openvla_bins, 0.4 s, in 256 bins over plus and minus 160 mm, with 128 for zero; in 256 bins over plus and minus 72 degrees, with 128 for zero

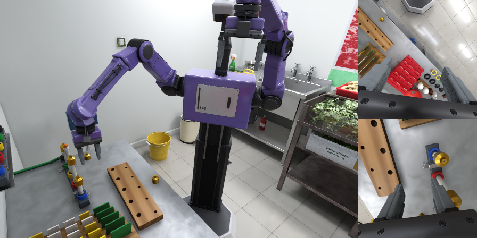R -347 153 831, -5 90 44, -83 21 -52, 50. L 171 -161 616, -4 89 44, 96 16 -23, 94. Base. Camera 704, 4 -89 -44

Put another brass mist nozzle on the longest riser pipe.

138 122 195 129 104 116 136 128 128 128 128 128 128 255 128 128 128
